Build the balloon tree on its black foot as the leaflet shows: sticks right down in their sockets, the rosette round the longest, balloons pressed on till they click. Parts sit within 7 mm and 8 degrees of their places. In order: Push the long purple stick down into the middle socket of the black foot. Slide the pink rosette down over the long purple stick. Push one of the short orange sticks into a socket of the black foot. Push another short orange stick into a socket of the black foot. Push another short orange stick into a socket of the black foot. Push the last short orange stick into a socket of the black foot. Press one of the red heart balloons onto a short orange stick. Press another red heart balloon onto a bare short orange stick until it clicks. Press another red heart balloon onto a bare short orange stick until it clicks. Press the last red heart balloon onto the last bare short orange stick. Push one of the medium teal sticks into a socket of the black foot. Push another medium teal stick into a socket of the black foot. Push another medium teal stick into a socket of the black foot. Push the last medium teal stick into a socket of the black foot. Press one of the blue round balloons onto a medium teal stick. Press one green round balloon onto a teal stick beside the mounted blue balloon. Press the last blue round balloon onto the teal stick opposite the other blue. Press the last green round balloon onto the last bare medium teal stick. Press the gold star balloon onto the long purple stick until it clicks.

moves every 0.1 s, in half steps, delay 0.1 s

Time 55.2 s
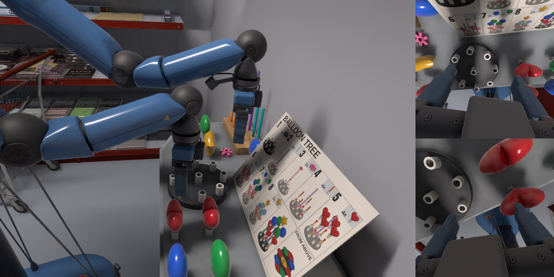C532 R490618383500600500487500401094e419566347 L526592407500600500488500401094e449554416

hold
B500503501
B501512503
B503523506
B504535509
B504544511
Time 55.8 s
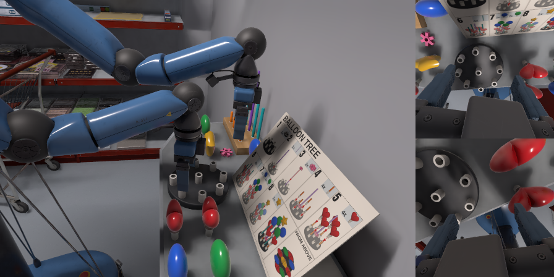C532 R491618389500600501489501401094e421566352 L527591414500600501489501401094e450554422

B505552513
B506556515
B506558515
B505558515
L498498496 B505556515
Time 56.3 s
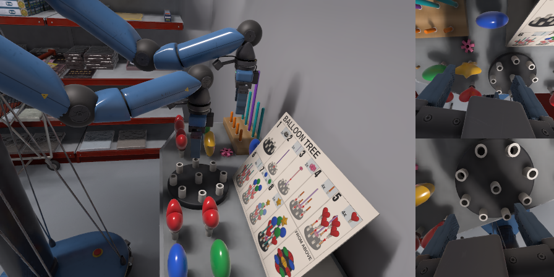C532 R497618428500600500494500400094e428566384 L531592454500600500494500400094e454554455

B505552514
B504545512
R499498498 B503537509
B503527507
B502516504
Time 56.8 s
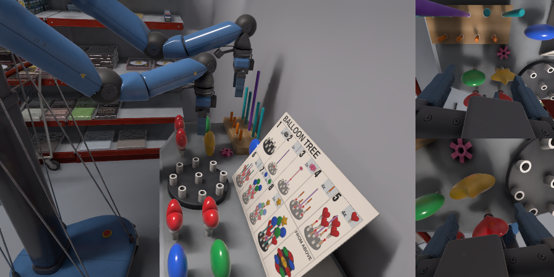C532 R500618460500600499498499400094e433566414 L532592488500600499499499400094e455554486

hold
hold
hold
hold
hold
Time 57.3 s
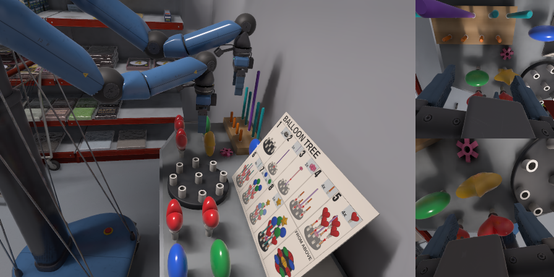C532 R500618462500600500499500400094e433566418 L532592489500600500499500400094e455554491

hold
hold
hold
hold
hold
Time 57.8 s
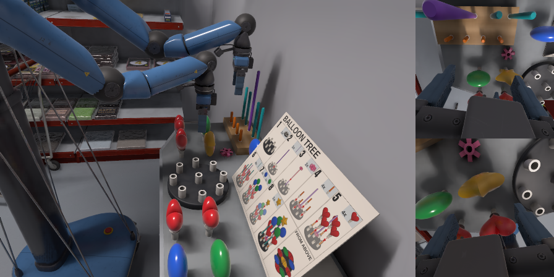C532 R500618463500600500499500400094e433566419 L532592491500600500499500400094e455554491

R492500482500496500469 L503500503499502494460
R484502465501492497500 L509502509500502487460
R473504442500486496500 L516504515501504478460
R466504421500480496500 L518504516500506471500
R460506408500478496500 L521504517498506468460
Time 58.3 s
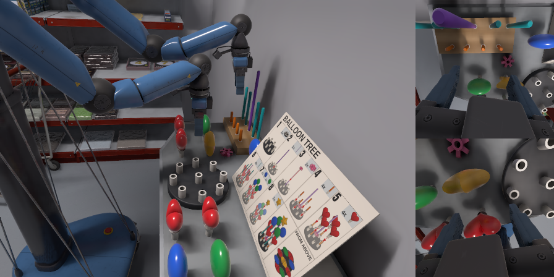C532 R495619453502600500507500400071e428572413 L535592493512599500496500400073e452558492

R457508401499476494500 L523504516499506465471
R457508401501476493500 L524504518499506465500
R458510403502476495500 L524502518498508466500
R458510403500476496500 L524502520498508466500
R456510404500476496500 L524504520498506466500
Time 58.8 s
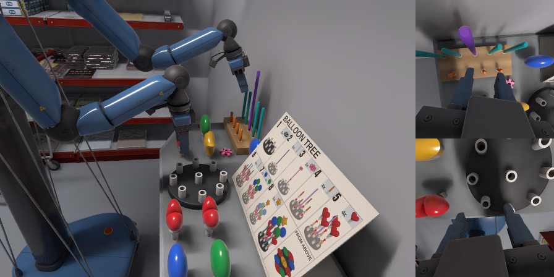C532 R483621427508600503530501404063e410585397 L542593497543590495490500401036e443568495

R456510404502476495500 L524504518497506464500
R457512401502476495500 L525502517497508464500
R455512402502476495500 L527506516496508467500
R456510404502476495500 L531512515497506469500
R459510405502476495500 L536524508497504475500
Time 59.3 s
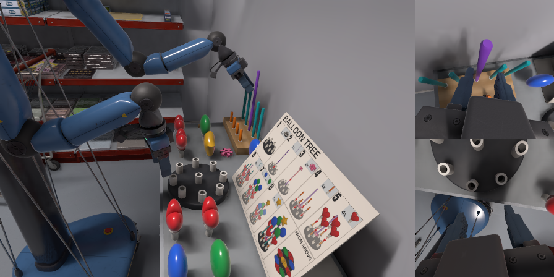C532 R471623403511599507549501413063e390591386 L548595501566574489484500401036e434575498

R458512403500476496500 L541534503497502484500
R458512403503476497500 L539532500
R459510405503476497500 L529526496
R459510409503478497500 L515514495
R462510416503480497500
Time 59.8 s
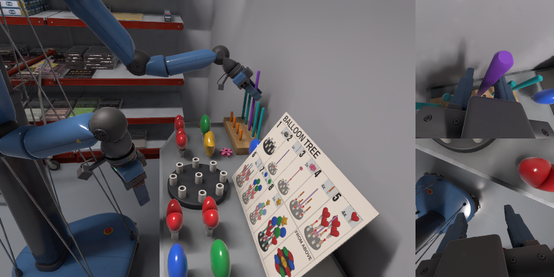C532 R458626374514598514569501428063e376591385 L559603502575565486482500402036e435574499

R470508434501484497500
R479504454499488498500
R490502478
R499502494
hold
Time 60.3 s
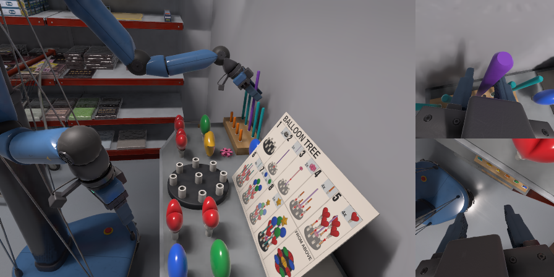C532 R451628362514597517577500436063e374591387 L559603501575564486482500402036e436573499

L500500500
hold
L500498500
hold
L501498502
hold
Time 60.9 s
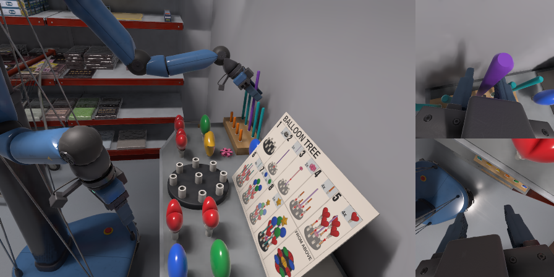C532 R452628362514598517577500436063e374591387 L559603502575565486482500402036e436573499

hold
hold
L500498500500500500464
hold
hold
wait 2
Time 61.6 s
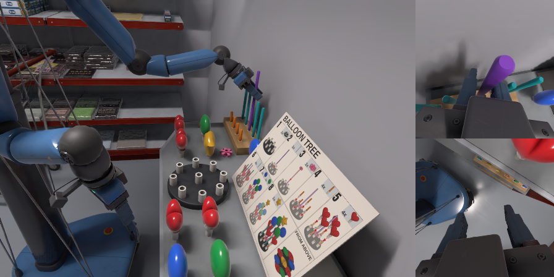C532 R452628362514598517577500436063e374591387 L559602502575565486482500402019e436573499

hold
L498490501
L498474501
L499460498
L499450498
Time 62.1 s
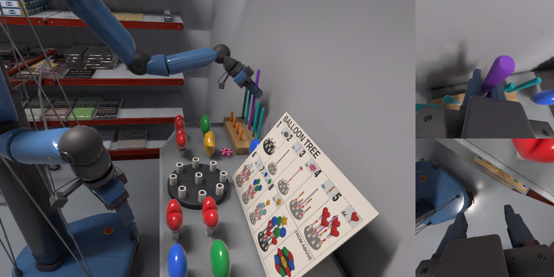C532 R452628362514598517577500436063e374591387 L559600502575565486482500402014e436573499

L492442488
L482436471
L471438452
L459442435
L450452424
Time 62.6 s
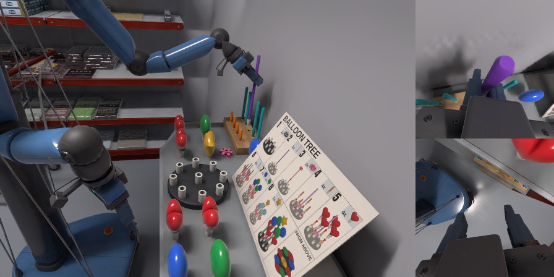C532 R452628362514598517577500436063e374591387 L555584496575565486482500402014e436573497

L446462419
L447476417
L448486414
L449496411
L449502411
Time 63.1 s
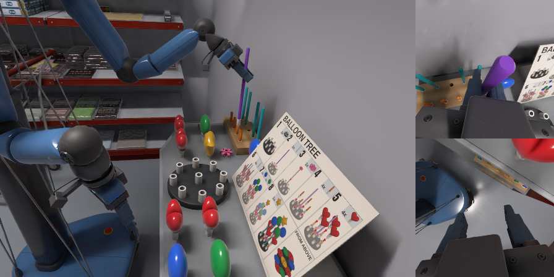C532 R452628362514598517577500436063e374591387 L540575474575564486482500402014e428579488

L448504409
L450502409
L450504410
L450506410
L450506410
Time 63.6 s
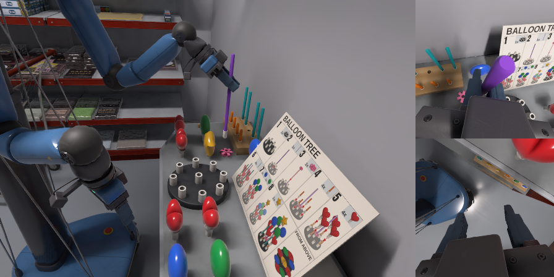C532 R452628362514598517577500436063e374591387 L525576450575565486482500402014e418583479

L450506410
L450510410
L450512410
L455520420
L463530433
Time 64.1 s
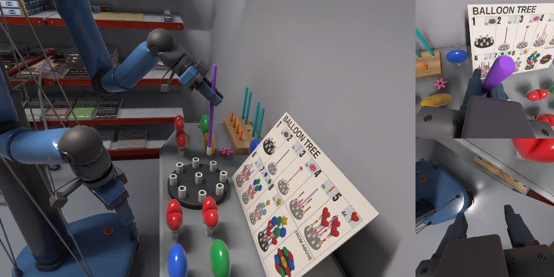C532 R452628362514598517577500436063e374591387 L511579426575564486482500402014e411584472

L475538454
L488542479
L498534495
L500516500
hold
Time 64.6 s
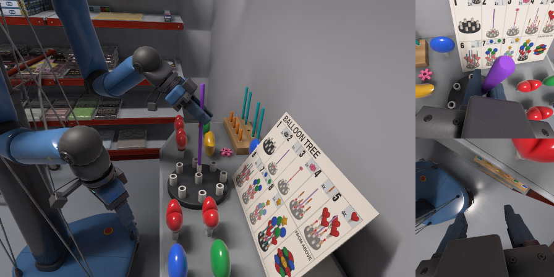C532 R452628362514598517577500436063e374591387 L505588415575564486482500402014e406585471

hold
hold
L500500500
L500506500
L500510500
L500510500
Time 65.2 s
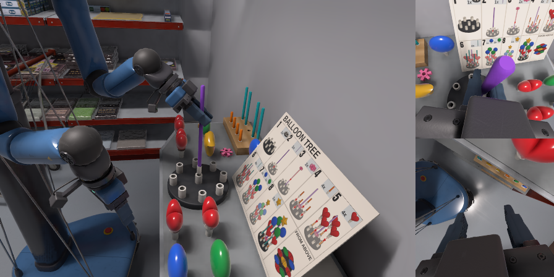C532 R452628362514598517577500436063e374591387 L505589415575565486482500402014e406585471

L498510501
L498510501
L500508500
L500508500
L500510500
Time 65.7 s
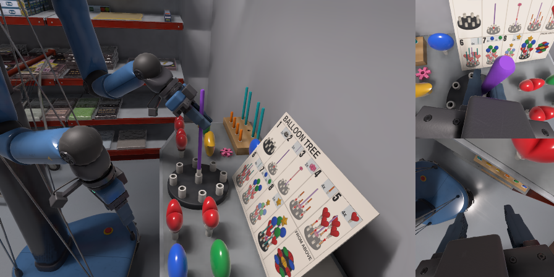C532 R452628362514598517577500436063e374591387 L505592415575565486482500402014e405586472

L500510500
L500510500
L500510500
L500508500
L500508500
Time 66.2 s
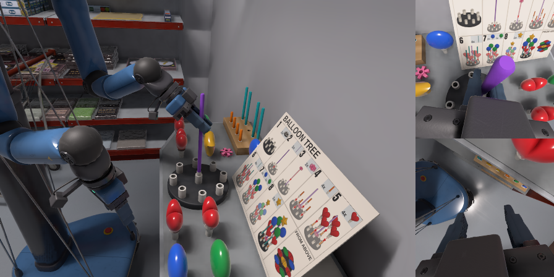C532 R452628362514598517577500436063e374591387 L505595415575565486482500402014e404586472

L500510500
L498510501
L498510501
L500510500
L500508500
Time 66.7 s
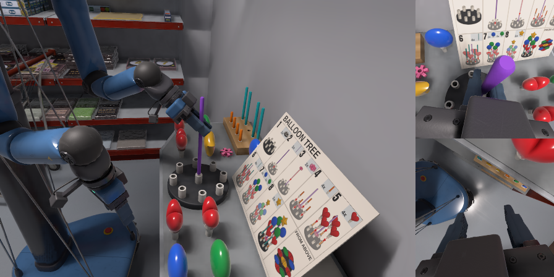C532 R452628362514598517577500436063e374591387 L505597415575565486482500402014e404587473

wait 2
L500500500500500500540
L500502500500500500540
L500502500500500500540
L500502500500500500540
L500502500500500500540
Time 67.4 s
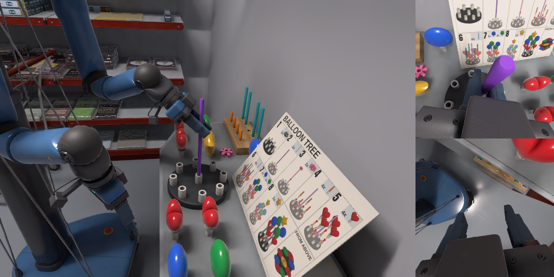C532 R452628362514598517577500436063e374591387 L505598415575564486482500402014e403587473

L500498500500500500540
L500498500500500500527
hold
hold
hold
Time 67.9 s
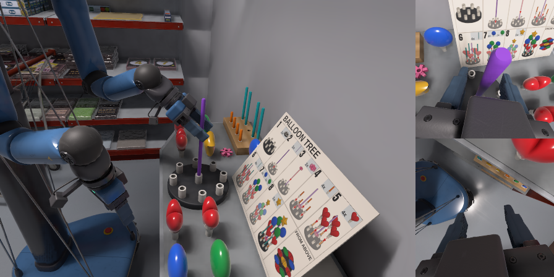C532 R452628362514598517577500436063e374591387 L505599415575564486482500402054e403587473

hold
hold
L492492501
L477480504
L465476509501500502500
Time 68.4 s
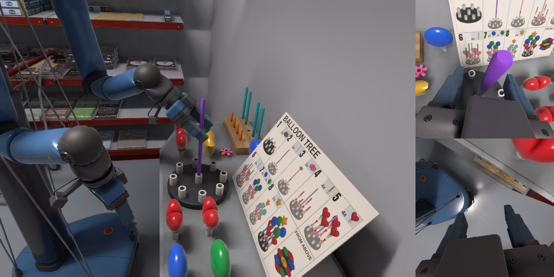C532 R452628362514598517577500436063e374591387 L504598415575564486482500402067e403587473

L455476516502502504500
L454490530502502510500
L462512546503504516500
L482534561504504523500
L506550572505504526500
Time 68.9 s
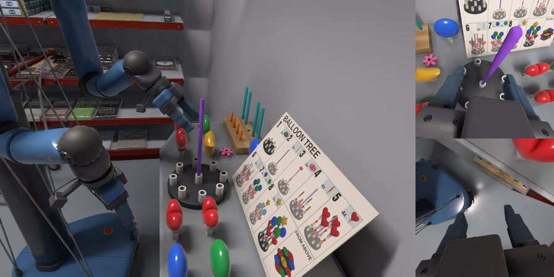C532 R451628362514598517577500436063e374591387 L493595422570570486480500402067e398589478

L530558576506504528500
L548560572504502529500
L558558570504502529500
L562558569506502528500
L563556566507502525500
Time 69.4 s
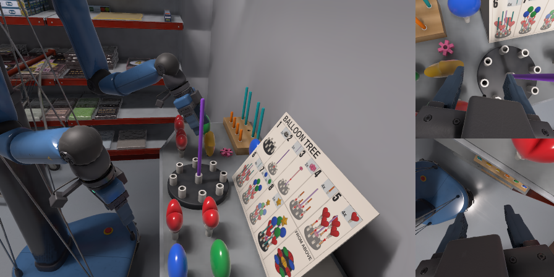C532 R452628362514598517576500436063e374591387 L503610442549586488476500403067e406587481

L561556567507502525500
L559558568505502526500
L558560566505502526500
L552564556506502524500
L540568545506502517500
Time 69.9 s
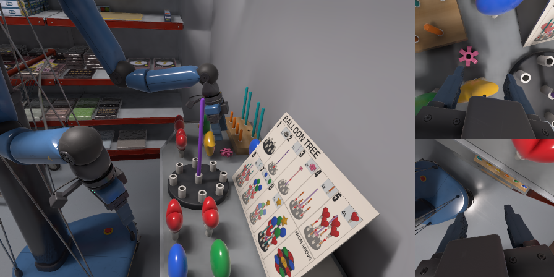C532 R452628362514598517577500436063e374591387 L520627460526596492474499403067e427578481

L525564530505502511500
L510554513
R497498499 L501536502
hold
L499502498
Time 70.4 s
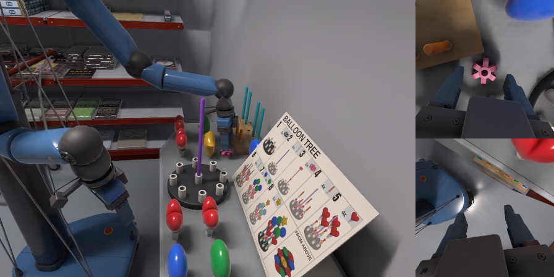C532 R452628362514598517577500436063e374591387 L527642467516599495473500404067e439570482

R500500500
hold
hold
hold
L500500500
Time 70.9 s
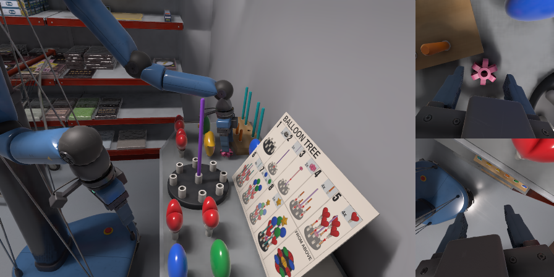C532 R451628361514598517577500436063e374591387 L527643466517598496473500404067e439570482

hold
L500500500
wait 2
L500518500
L500534500
L498540501
L500536500
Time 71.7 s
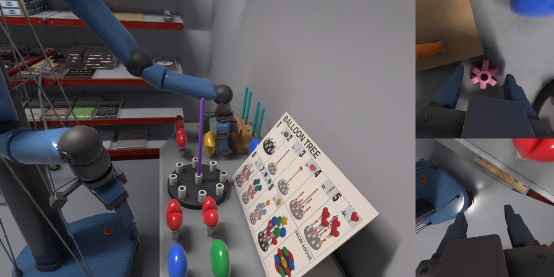C532 R451628361514598517577500436063e374591387 L527648466517598496473500404067e441569482

L500522500
hold
hold
hold
L500498500500500500497
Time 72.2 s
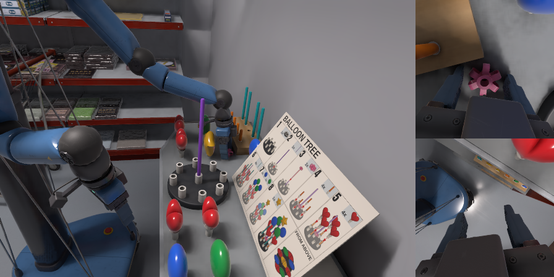C532 R451628361514598517577500436063e374591387 L527652466517598496473500404067e443567481

L500500500498500501496
hold
L500498500500500500500
L500498500500500500497
hold
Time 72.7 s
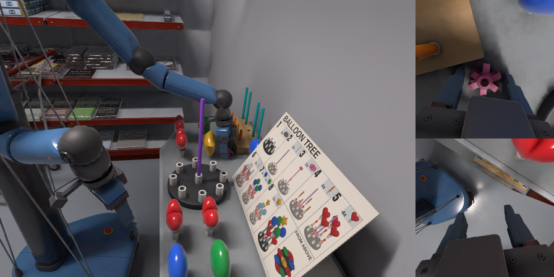C532 R452628361514598517577500436063e374591387 L527652466517599495473500404060e443567482

L500500500500500500497
hold
L500498500500500500497
hold
L498500501500500500497
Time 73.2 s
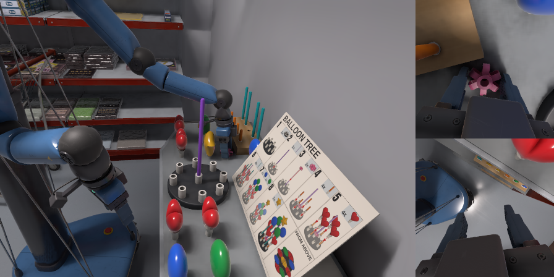C532 R452628361514598517577500436063e374591387 L527652466516599495473500404054e443567482

hold
L500500500500500500497
hold
L500496500
L499480498
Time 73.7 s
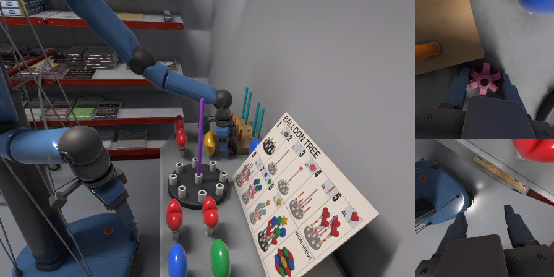C532 R451628361514598517577500436063e374591387 L527652466516599495473500404050e443567482

L499462498
L498444495
L493432485
L488420468501502497500
L483412453500502496500
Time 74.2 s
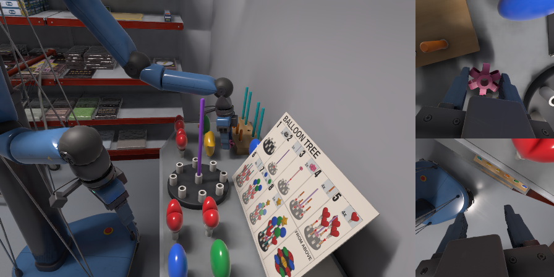C532 R452628362514598517577500436063e374591387 L526640465517598495473500404050e438571482

L475412441498502496500
L471414436498504496500
L470418434498504496500
L470418434498504495500
L469420437498504496500
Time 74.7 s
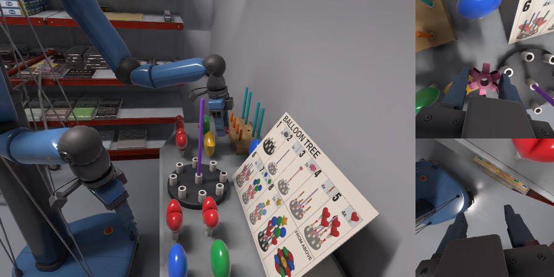C532 R451628361514598517577500436063e374591387 L518614448521597493470500405050e432575476

L471424441498504496500
L478438451
L484456465499502498500
L492476482
hold
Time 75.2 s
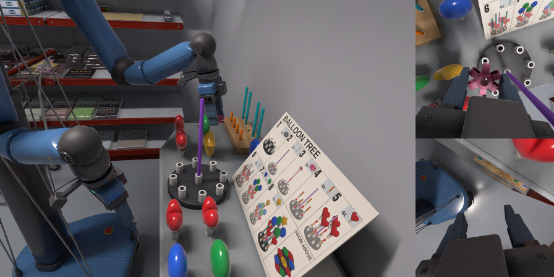C532 R451628361514598517577500436063e374591387 L512598435524597492467500405050e431574470

hold
hold
hold
L500500500
R500502500 L500502500
Re498486501 Le496490502
